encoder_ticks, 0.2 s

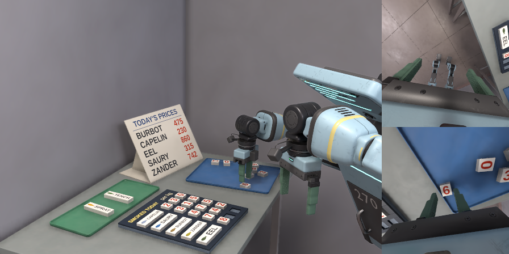R joints -38 65 73 125 85 -100 -112, 269 -536 51, 0 0 -100, -83 -56 0, 40. L joints 145 23 -89 102 -63 96 -100, 428 62 249, 0 0 -100, 0 -100 0, 110. Torso joints 393. Base. Camera 1025 956 741, -32 -90 -28, -94 33 0
1612,2789,2881,3473,3012,914,769,40,3699,2314,1037,3203,1331,3144,910,110,393,0,0,2048

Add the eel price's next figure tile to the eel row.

1612,2788,2881,3472,3010,914,767,40,3700,2314,1036,3203,1331,3144,910,110,393,0,0,2048
